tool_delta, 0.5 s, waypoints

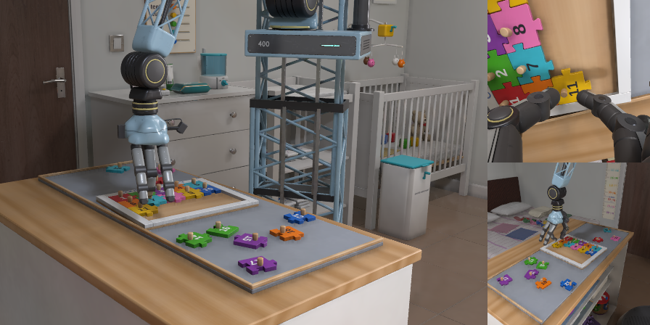R -229 400 1398, 0 100 0, 36 0 -93, 22, tips 0 -24 176, 30 109 169, 0 21 178, -30 109 169. Base. Camera 480, 0 24 97, 100 -1 0

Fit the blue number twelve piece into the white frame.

R662573487500500567501t500499500i500515489m500501500r500515488 B500500500
